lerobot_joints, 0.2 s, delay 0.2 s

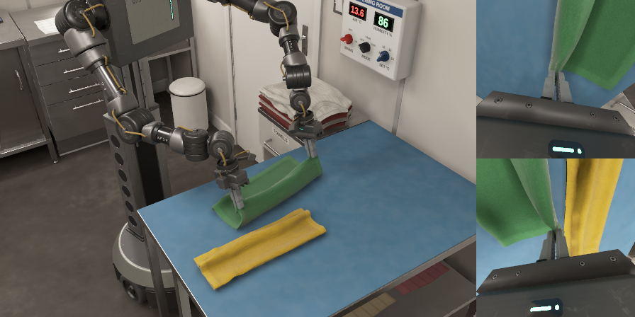R joints 33 2 -17 65 -24 -79 -47, 652 -166 909, 30 -2 -95, 95 -6 30, 5. L joints 77 15 -120 59 -42 -7 45, 666 208 910, 31 -2 -95, -95 7 -31, 6. Torso joints 929. Base. Camera 1515 -1043 1959, -57 58 -58, 74 68 -4
{"right_j1.pos": 32.9, "right_j2.pos": 1.5, "right_j3.pos": -16.5, "right_j4.pos": 64.6, "right_j5.pos": -24.1, "right_j6.pos": -78.6, "right_j7.pos": -47.1, "right_grip.pos": 4, "left_j1.pos": 77.0, "left_j2.pos": 15.3, "left_j3.pos": -120.4, "left_j4.pos": 59.1, "left_j5.pos": -41.9, "left_j6.pos": -7.4, "left_j7.pos": 44.8, "left_grip.pos": 5, "t1.pos": 928.9, "forward.pos": 0.0, "left.pos": 0.0, "turn_left.pos": 0.0}

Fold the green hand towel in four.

{"right_j1.pos": 32.7, "right_j2.pos": -1.8, "right_j3.pos": -9.4, "right_j4.pos": 63.5, "right_j5.pos": -28.0, "right_j6.pos": -87.5, "right_j7.pos": -49.0, "right_grip.pos": 0, "left_j1.pos": 77.7, "left_j2.pos": 13.8, "left_j3.pos": -121.8, "left_j4.pos": 57.7, "left_j5.pos": -47.7, "left_j6.pos": 0.2, "left_j7.pos": 46.6, "left_grip.pos": 7, "t1.pos": 929.0, "forward.pos": 0.1, "left.pos": 0.0, "turn_left.pos": 0.0}
